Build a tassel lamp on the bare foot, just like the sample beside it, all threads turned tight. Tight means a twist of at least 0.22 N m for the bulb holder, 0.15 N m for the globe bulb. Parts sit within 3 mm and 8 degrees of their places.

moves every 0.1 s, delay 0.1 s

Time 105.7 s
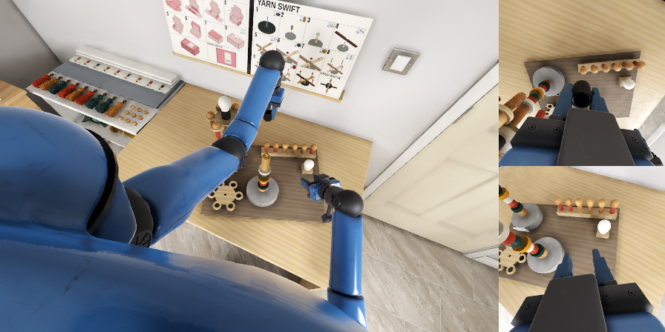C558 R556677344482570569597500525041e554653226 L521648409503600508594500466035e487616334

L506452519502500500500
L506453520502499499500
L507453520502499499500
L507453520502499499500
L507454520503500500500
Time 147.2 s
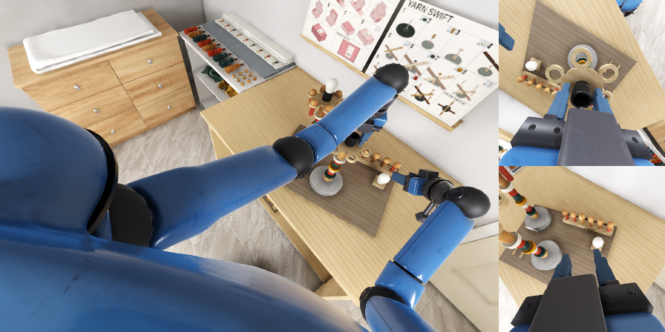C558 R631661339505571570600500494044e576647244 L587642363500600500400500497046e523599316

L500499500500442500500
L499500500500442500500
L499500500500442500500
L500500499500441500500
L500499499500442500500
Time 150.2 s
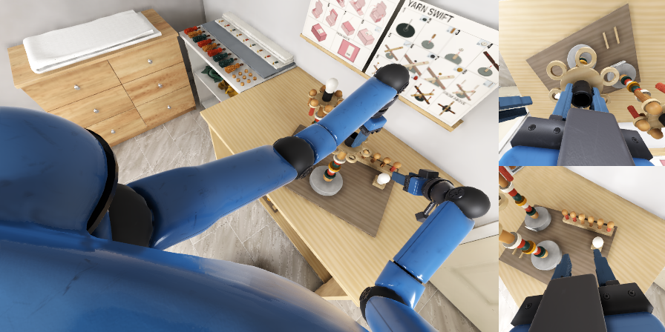C558 R631661339505571570600500494044e576647243 L586642363500600500465500594035e523599316

L500502499500535500492
L499504499500550500500
L499506500499555500500
L499507500499555500500
L499507500500555500500
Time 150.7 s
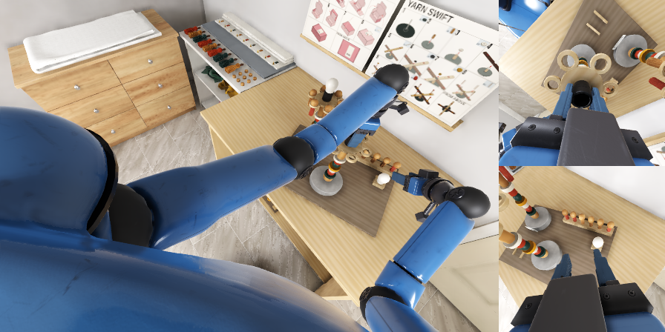C558 R631660339505571570600500494044e576648244 L587642363500600500548500588035e524599317

L499507500500556501500
L499507500500556501500
L499507500500556501500
L500507500500556501500
L500507500500556501500
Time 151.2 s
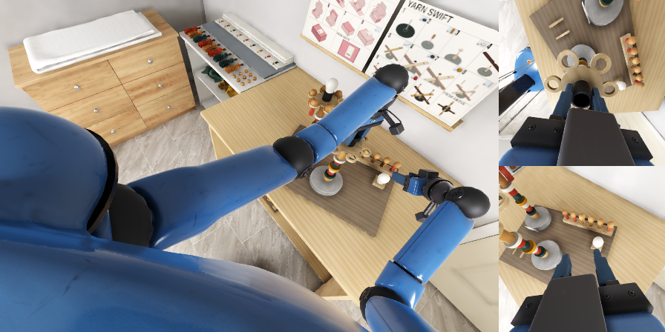C558 R631660339505571570600500494044e577648244 L587642363500600500599500512035e524599317

L500507500500556501500
L500507500500556501500
L500507500500555501500
L500507500500555501500
L500507500500556501500
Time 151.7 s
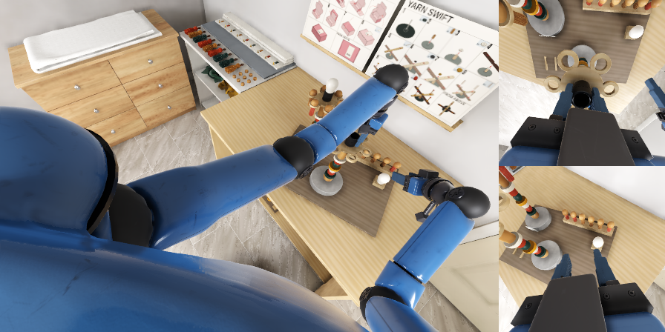C558 R631660339505571570600500494044e577648244 L587642363500600500552500415035e524599317

L500507500500556501500
L500507500500556501500
L500507500500551501500
L500507500500543501500
L500507500500533501500
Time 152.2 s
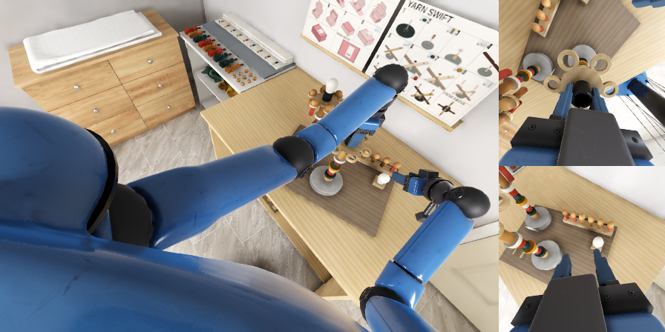C558 R631660339505571570600500494044e577648244 L587642363500600500466500406035e524599317

L500507499500524501500
L500507499500515500500
L500507500500507500500
hold
hold
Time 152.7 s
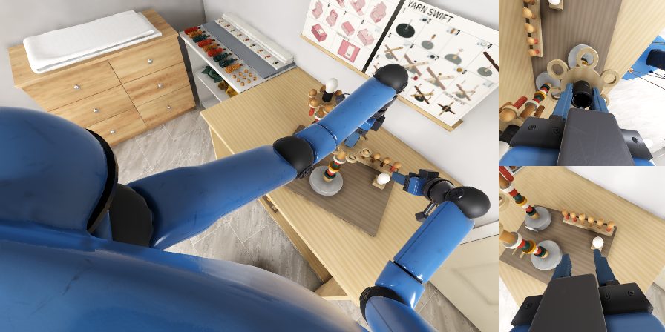C558 R631660339505571570600500494044e577648244 L587643363500600500440500420035e524599317

hold
L500503499
L500500499500500500513
L500499500
hold
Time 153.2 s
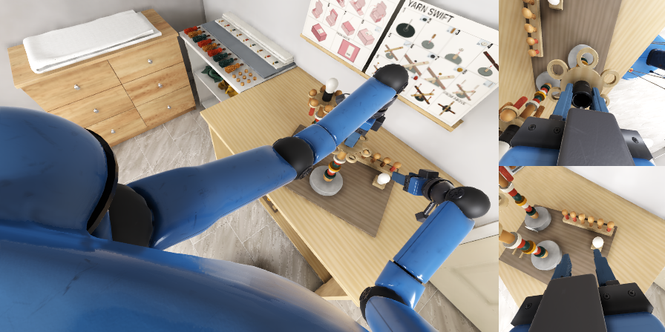C558 R631660339505571570600500494044e576647243 L586642363500600500440500420039e523600316

hold
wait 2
R500500500
hold
hold
L500494499500496500500
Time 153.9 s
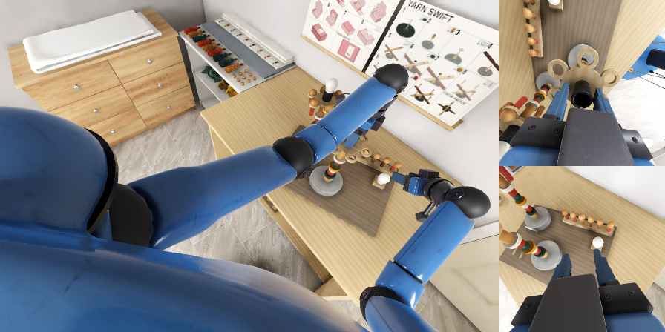C558 R631660339505571570600500494044e576647243 L586642363500600500440500420048e523599316

L500488499500492500500
L500481499500488500500
L497477502500485501500
L488481513500486499500
L478488525499487498500
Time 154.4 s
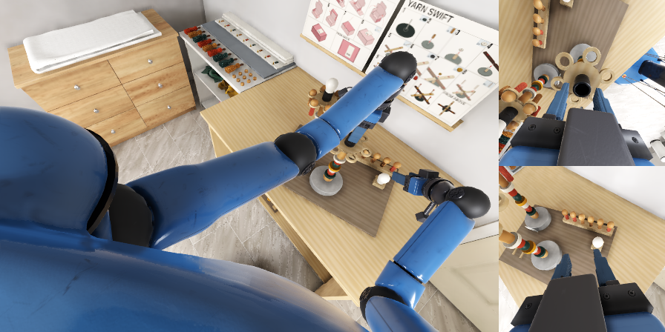C558 R631660339505571570600500494044e576647244 L583633367501600500461501408048e523597318

L469495533499489497500
L466498538499491497500
L464501539499492497500
L465500538499492497500
L465500537499491497500
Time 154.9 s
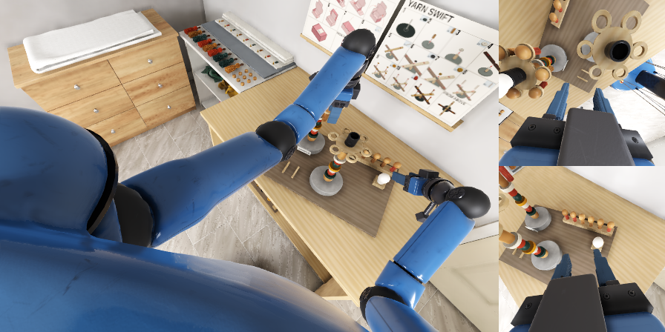C558 R631660338505571570600500494044e576647243 L567632385506600499476500403048e512598329

L465498537500490496500
L463497536500489497500
L461496535500487497500
L460494533500485497500
L459493531500484497500
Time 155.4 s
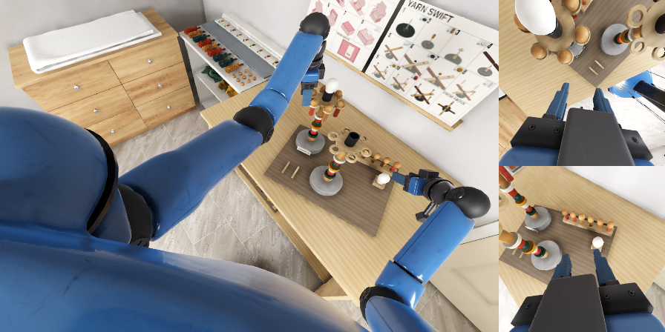C558 R631660338505571570600500494044e576647243 L544630406513599500502500400048e500596339

L460491528500483498500
L461490525501482498500
L462490523501483499500
L465491520500484499500
L473493516500488499500
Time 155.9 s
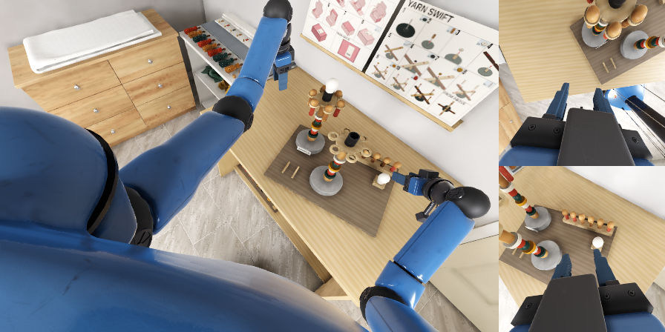C558 R631660339505571570600500494044e576647244 L524625419516599505533500406048e488594346

L482495511501492499500
L492497505501496500500
L498499501500498500500
hold
hold
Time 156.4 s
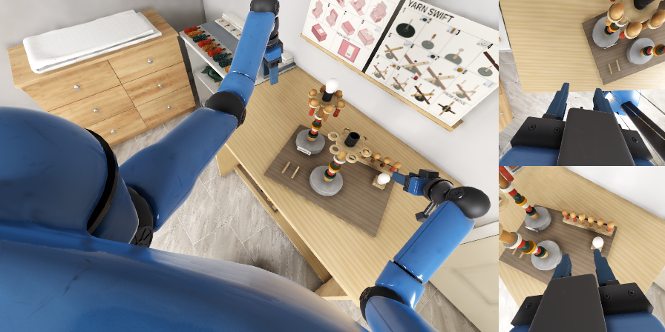C558 R631660339505571570600500494044e576647244 L521624422516599507539500408048e485594347

hold
B502501500
B507502500
B513503500
B518504500
B522505500
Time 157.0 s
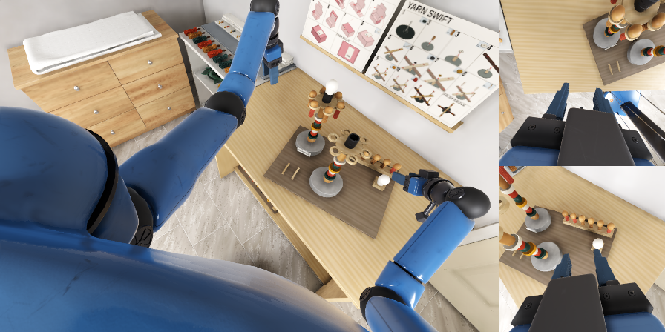C558 R631660339505571571600500494044e577648246 L521624422516598507539500408048e486594349

B525505500
B528506500
B529506500
B529507500
B529506500
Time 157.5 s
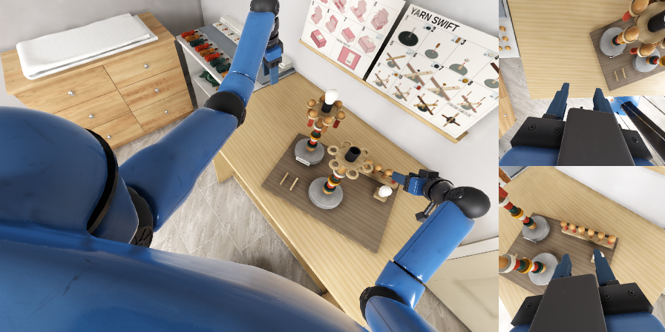C558 R631660339505571570600500494044e576647244 L521624422516599507539500408048e486594347

B528506500
B526506500
B523505500
B519504500
B514503500
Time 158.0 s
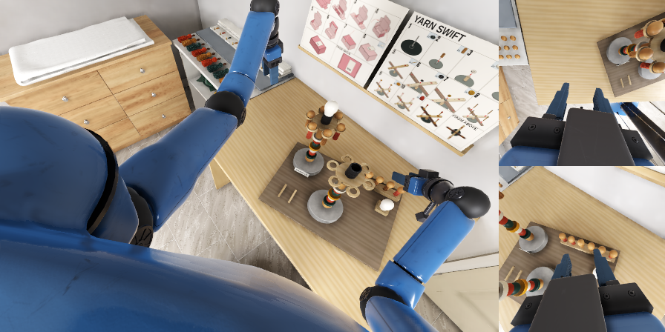C558 R631661338505571570600500494044e576647244 L521624421516599506539500408048e486594347

B509502500
hold
hold
hold
hold
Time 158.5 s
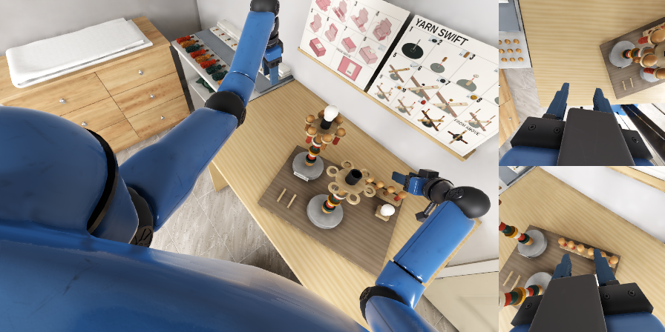C558 R631660339505571570600500494044e576647244 L521624422516599507539500408048e486594347

hold
hold
hold
hold
hold
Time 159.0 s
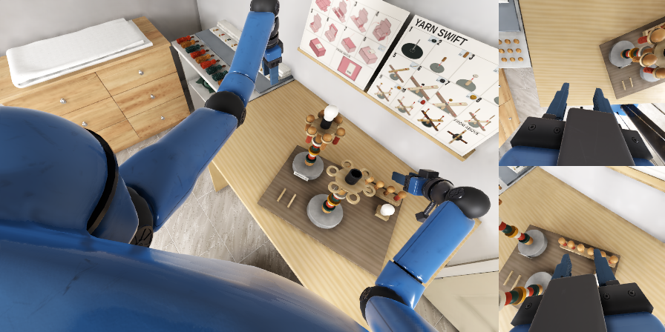C558 R631661338505571570600500494044e576647243 L521624421516599507539500408048e486594347

R506506500500497500492
R514513501500494500500
R524522503500491500500
R530529504500488500500
R533533504500486500500
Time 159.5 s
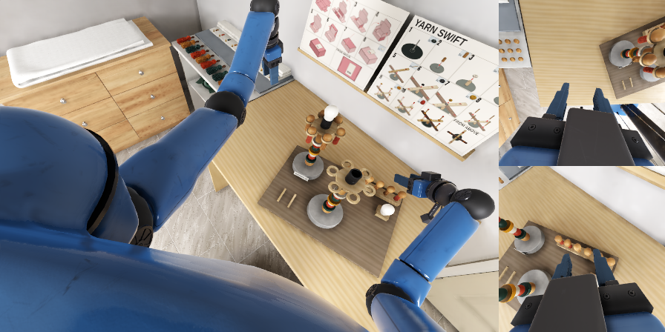C558 R639668340497571570600500505036e585644247 L521624422516598507539500408048e486594347

R533532503500486500500
R528527502500488500500
R522520501500491500500
R514513501500494500500
R507507500500497499500
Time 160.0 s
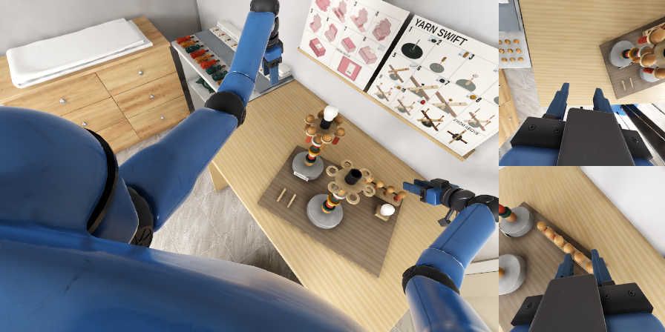C558 R653682341481570568596500527036e601632255 L521624421516599507539500408048e485594347

R503503499500499499500
hold
R500500500
hold
hold
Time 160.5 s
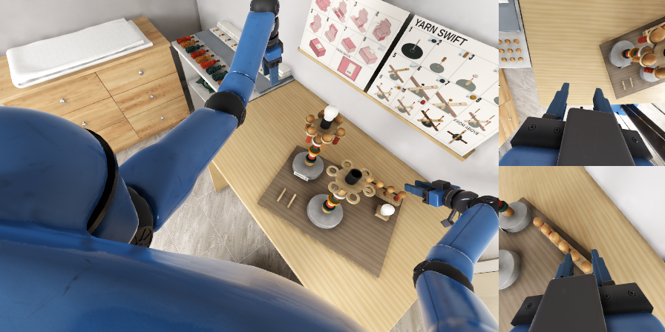C558 R655684341480570568596500528036e602631255 L521624422516599507539500408048e486594347

hold
R500508500
R500518499
R500525499
R500528499
R500524500
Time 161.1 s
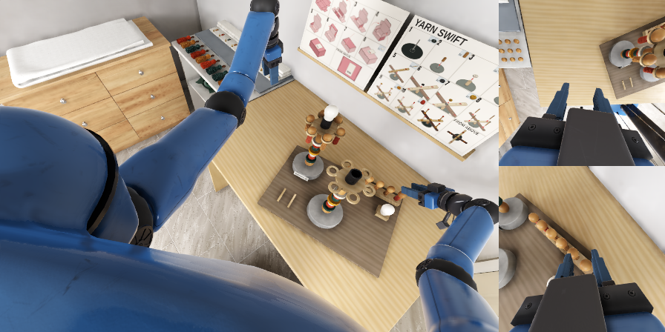C558 R655692341480570568596500529036e605628257 L521624422516598507539500408048e486594347

R500518500499500500500
R500509500
R500503499
hold
R500499499500500500464
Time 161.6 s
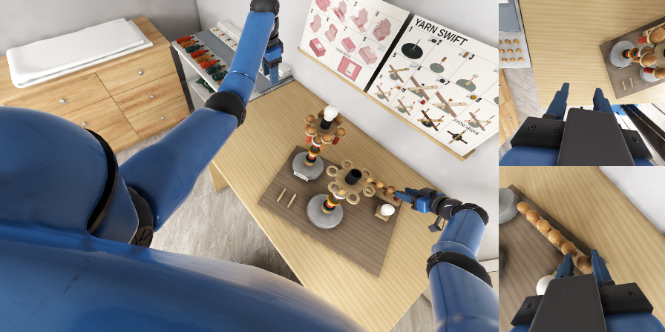C558 R655699341480571568596500529036e607625259 L521624422516599507539500408048e486594347

hold
R500500500
hold
hold
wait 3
R500490500
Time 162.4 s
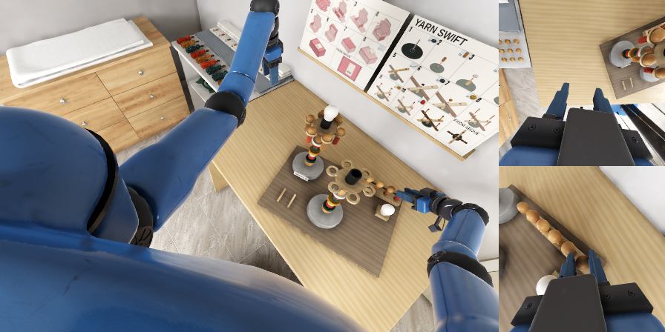C558 R655699341480571568596500529027e608625259 L521624422516599507539500408048e486594347

R499479500
R495467501
R490459501500501500500
R485455502499503500500
R480454503499504500500
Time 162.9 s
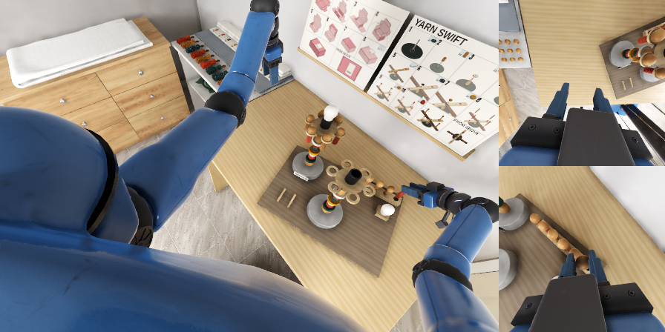C558 R652684341481571567596500527027e598634254 L521624422516599507539500408048e485594347

R477454504499504500500
R477455504499504500500
R477455504499503500500
R477455503499503501500
R477454503499504501500
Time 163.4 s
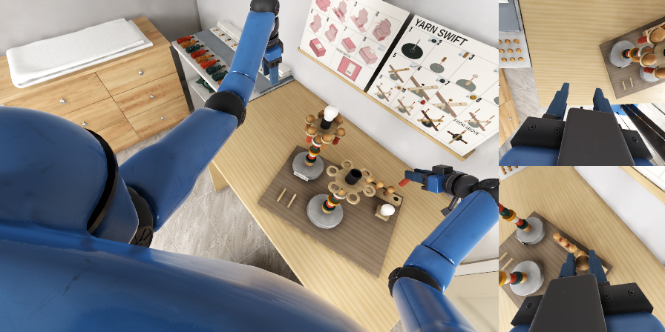C558 R640659343487573567598500519027e590639253 L521624421516599507539500408048e486594347

R477455503499504500500
R474457503499504500500
R471460503500505500500
R466464502500505500500
R461470500500505500500
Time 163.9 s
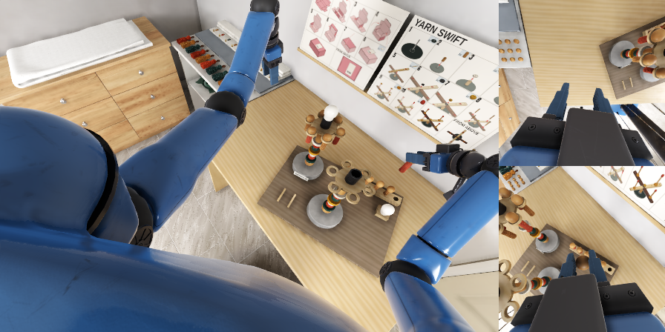C558 R624634345494574567600500509027e586639258 L521624421516599507539500408048e486594347

R456476499501506500500
R453482498502507500500
R452487498502507500500
R452491497502506501500
R452493497502506501500
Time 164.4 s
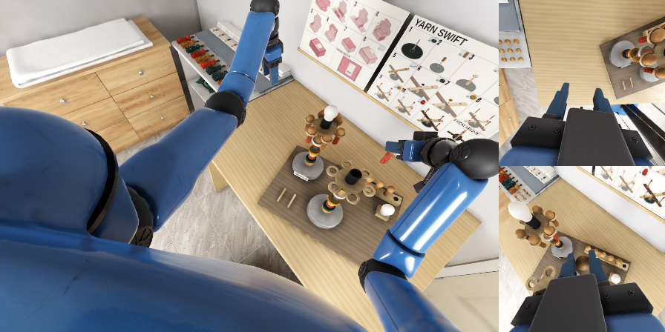C558 R598624344503572569600500496027e573643258 L521624421516599507539500408048e486594347

R454494497502506500500
R461498498501504500500
R470503500
R483506500500500500500
R494507500
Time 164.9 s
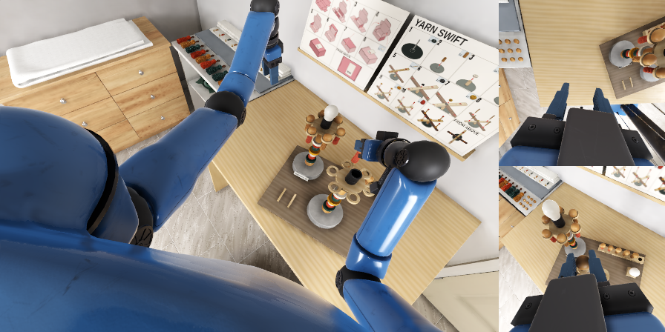C558 R580624344507571570599500490027e563646255 L521624422516598507539500408048e486594347

R499505500
hold
hold
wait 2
R501501500
R501503500
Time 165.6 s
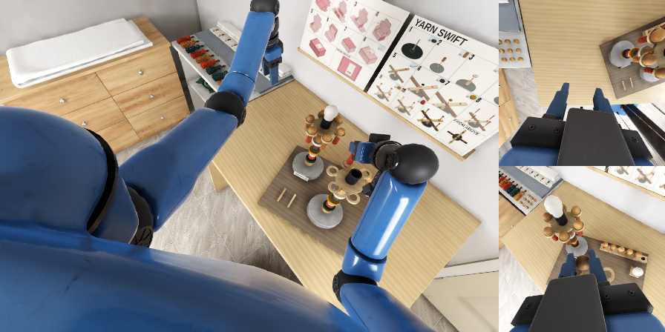C558 R580626344507571570600500490027e563646254 L521624421516598507539500408048e486594347

R501505500
R500505500
R500505500
R500505500
R500505500
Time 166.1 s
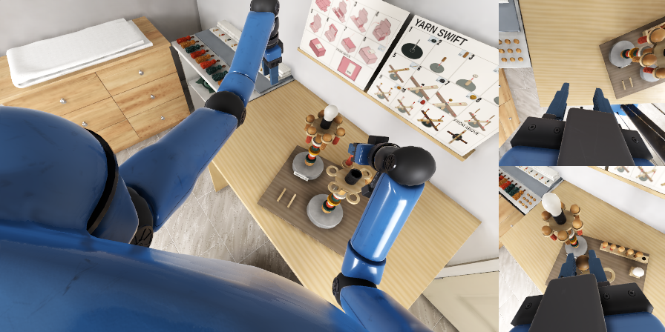C558 R580629344507571570600500490027e562647252 L521624421516599507539500408048e486594347

hold
hold
hold
R500508499
R500517499
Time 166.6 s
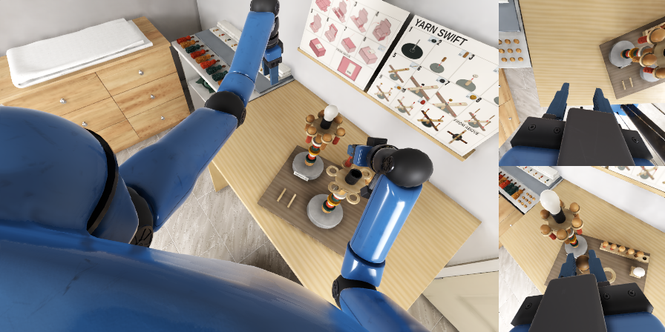C558 R580630344507571570600500490027e562648250 L521624421516599507539500408048e486594347

R500523500
R500525500
R500521499
R500514499501500500512
R500507500
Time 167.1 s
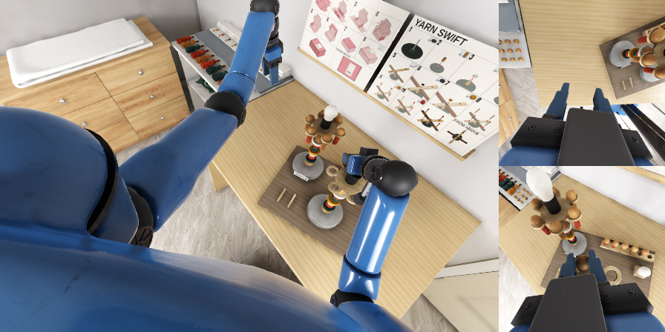C558 R580642344507571570600500490027e560651242 L521624422516599507539500408048e486594347

hold
hold
hold
hold
R500489500
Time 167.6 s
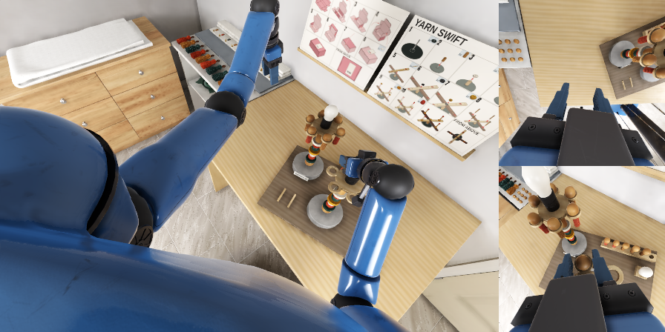C558 R580642344507571571600500490039e559651242 L521624422516599507539500408048e486594347

R502480500500500500497
R514483504499497500500
R529492509499494500500
R540505511499493500500
R544516510500492500500
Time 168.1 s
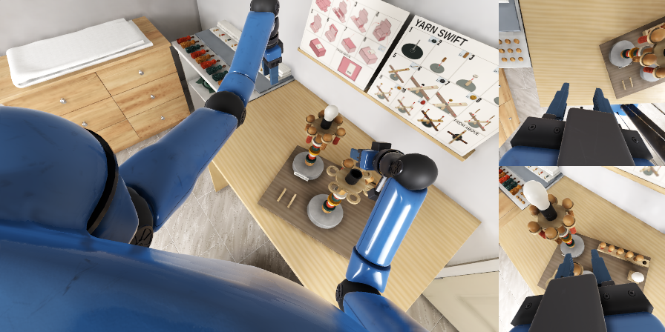C558 R593639348501571570600500499036e566648250 L521624421516598507539500408048e486594347

R543525506500492500500
R541529502500493500500
R538532499500494500500
R537533499501495500500
R537534499501495500500
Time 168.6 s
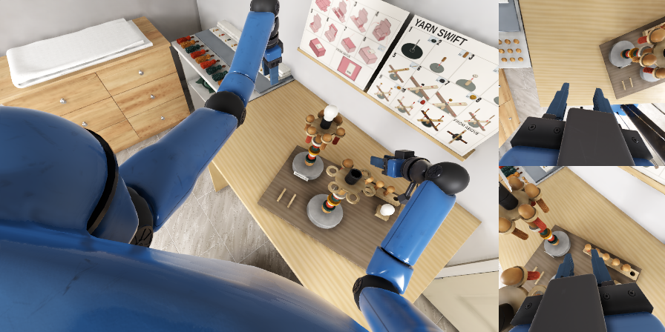C558 R613654349492571570599501511036e575646249 L521624422516598507539500408048e486594347

R538535499500494499500
R538535498500494499500
R538534498500495500500
R537534498500495500500
R536532499500494500500
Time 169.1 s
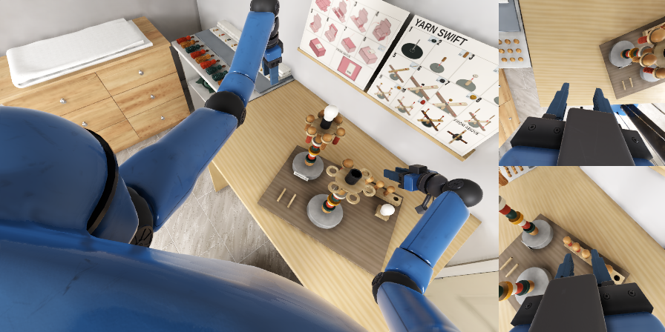C558 R634673348484571569598500522036e586641252 L521624421516598507539500408048e486594347

R530527499500495500500
R524521499500497499500
R515515498500498499500
R508508499
R503503499
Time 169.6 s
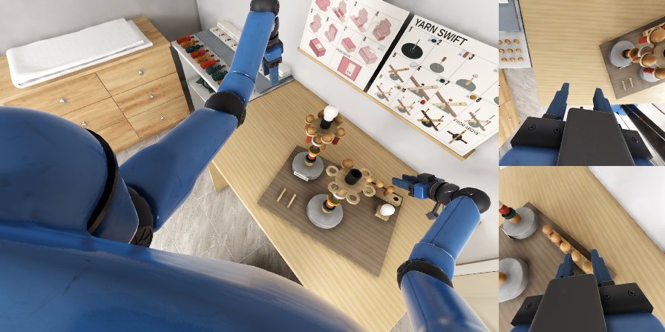C558 R646684347480570568596500528036e596634256 L521624421516599507539500408048e485594347

hold
hold
R500500500
hold
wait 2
R500508500
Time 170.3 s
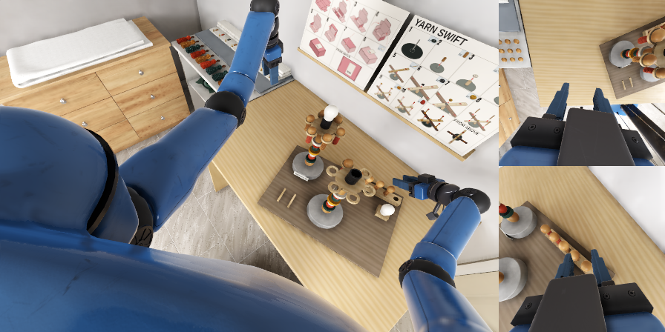C558 R646684347480571568596500528036e596634256 L521624421516599507539500408048e486594347

R500517500
R500525500
R501528500
R501524500
R500518499
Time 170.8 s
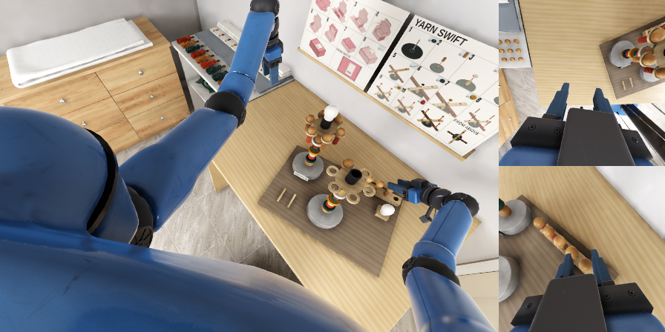C558 R646697347480570568596500528036e599631258 L521624421516599507539500408048e486594347

R500509499
hold
hold
R499500500499500500464
hold
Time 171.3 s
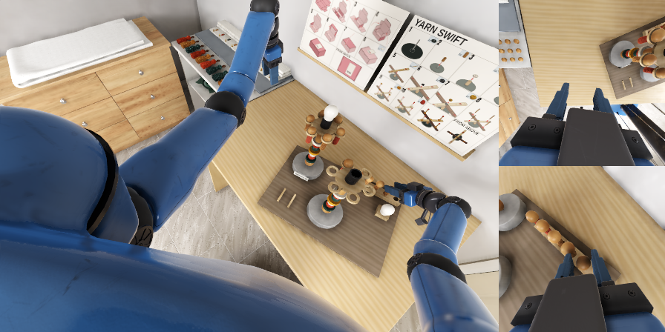C558 R646699347480571568596500528036e600630259 L521624422516598507539500408048e486594347

hold
hold
hold
hold
hold
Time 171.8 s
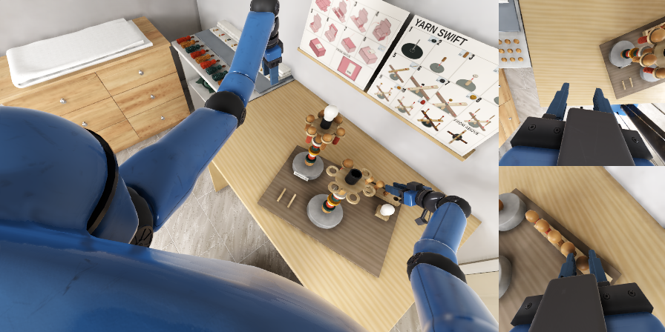C558 R646699347480571567596500528027e600630259 L521624422516599507539500408048e486594347

hold
R500490499
R499479499
R494468499
R488461498501499500500
R479458495
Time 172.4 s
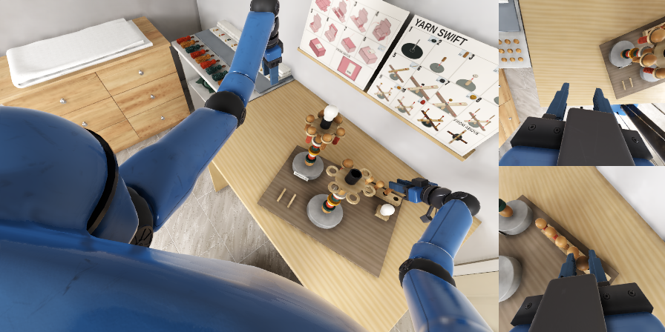C558 R643687347480571568596500528027e595636255 L521624421516599507539500408048e485594347

R472459494
R469459493
R469460493
R469460494
R469460493
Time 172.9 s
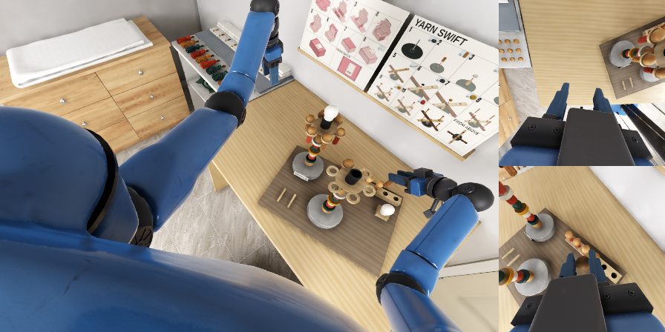C558 R628664343480571568596499528027e584643249 L521624422516599507539500408048e486594347

R470459493
R469460493
R469460494
R469460494
R469460494
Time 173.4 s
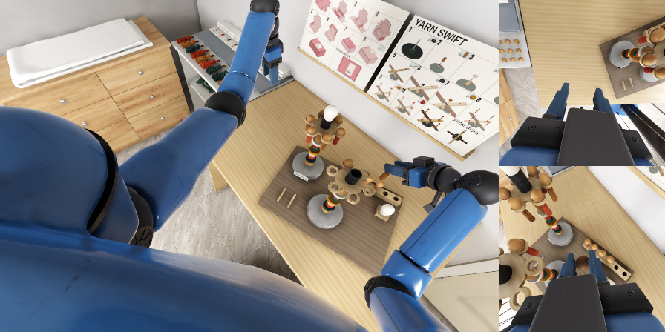C558 R609640339480571568596499528027e579645249 L521624422516599507539500408048e486594347

R469459493
R470460493
R470464494
R471477495
R474493495
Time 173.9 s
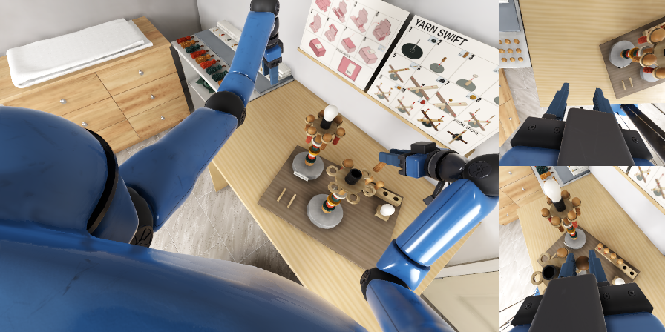C558 R594624336480571568596500528027e577644254 L521624421516599507539500408048e486594347

R484503496
R494506498
hold
R500502500
hold
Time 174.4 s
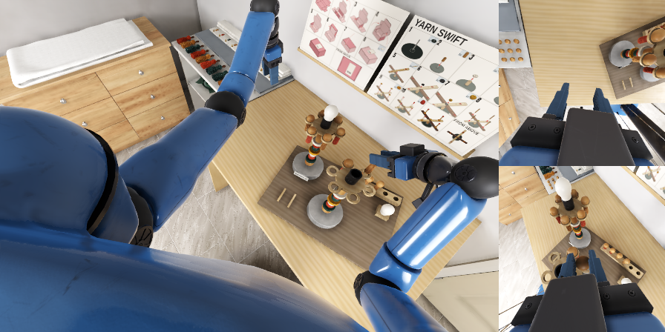C558 R591626335480571568596500529027e574645252 L521624422516599507539500408048e486594347

hold
R500499500
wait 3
R500501500
R499503501
R499505501
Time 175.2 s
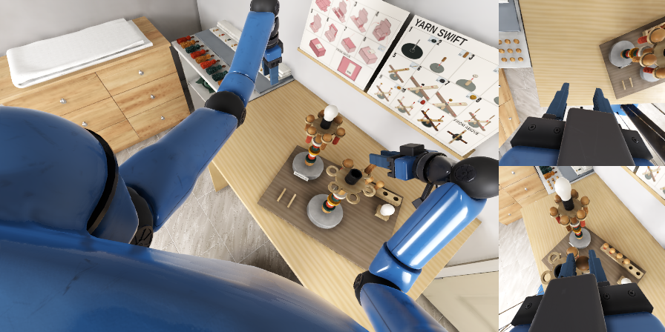C558 R591626335480571568596500529027e574645251 L521624421516599507539500408048e486594347

R500505500
R500505499
R500506500
R500505500
hold
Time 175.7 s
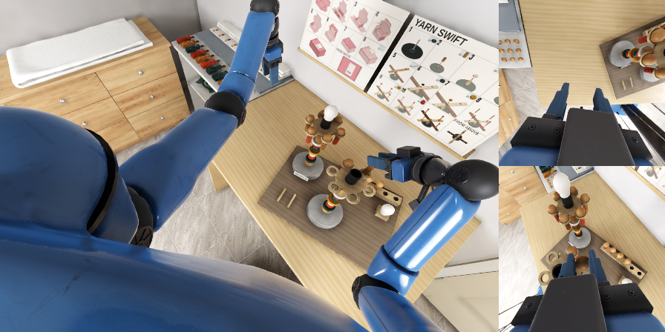C558 R591630335480571568596500529027e573646250 L521624422516599507539500408048e486594347

hold
R500508500
R499517500
R499523499
R500525499
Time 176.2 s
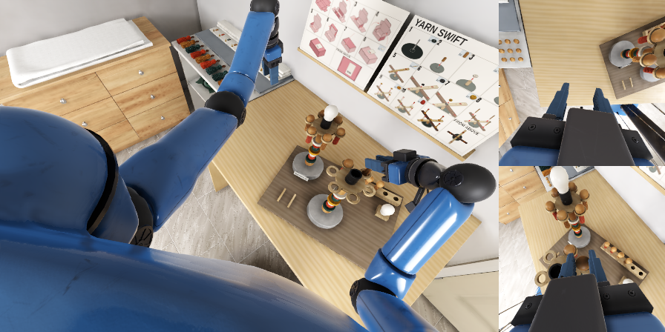C558 R590636335480571568596500529027e570648246 L521624421516599507539500408048e486594347

R500521499
R500514500500500500512
R500507500
hold
hold
